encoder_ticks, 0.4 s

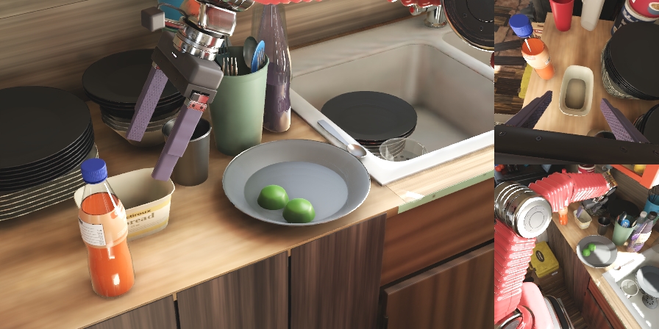R joints -20 27 81 31 63 -79, 599 343 1036, 3 49 -87, 100 -4 1, 107. Camera -291 634 1642, 73 -37 -57, -47 -88 -3
1820,2350,2972,2396,2768,1144,107

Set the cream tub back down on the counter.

1835,2328,2928,2383,2835,1166,107
